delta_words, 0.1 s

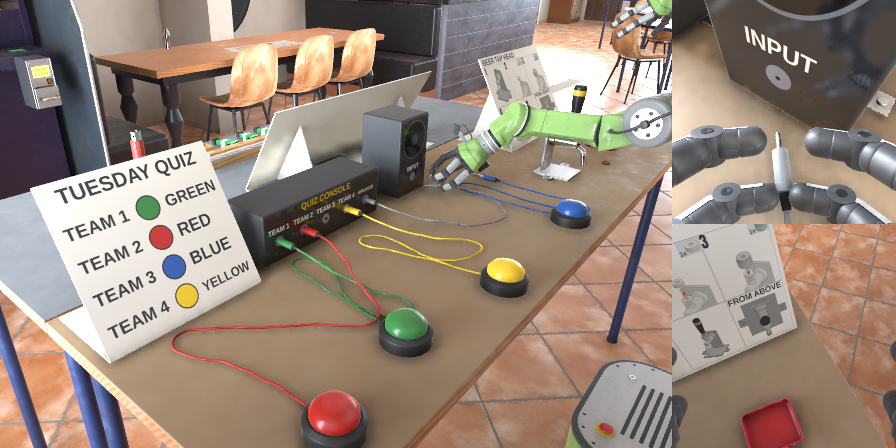R 892 191 1702, -29 71 64, 91 0 41, 126, tips 18 -74 147, 18 74 147, -18 74 147, -18 -74 147. L 250 513 1288, -75 65 10, 13 0 99, 20, tips 18 18 131, 18 -17 131, -18 -10 130, -18 11 132. Base. Camera 546, 0 44 90, 100 0 0

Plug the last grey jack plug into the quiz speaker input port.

R right 1 tipaway 0 L left 1 up 23 near 3 cw 7 close 1t500500500i500500500m500511493r500489493 B500500500
